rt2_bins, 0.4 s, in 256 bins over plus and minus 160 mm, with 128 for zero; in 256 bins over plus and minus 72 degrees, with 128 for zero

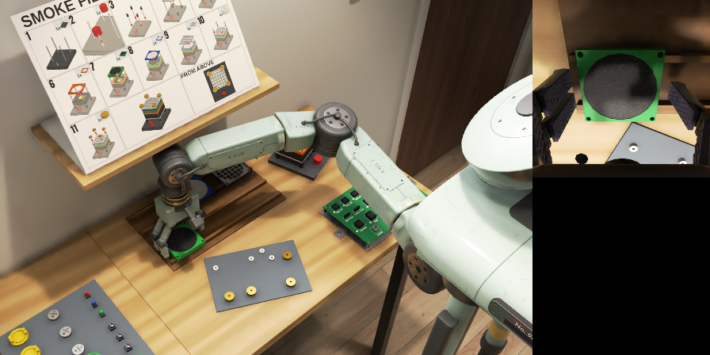R 700 316 36, 4 0 -100, 4 -100 0, 97. Base. Camera -129 732 1164, 54 -44 -71, -62 -78 1

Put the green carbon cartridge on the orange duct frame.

0 128 128 125 128 131 128 50 128 128 128
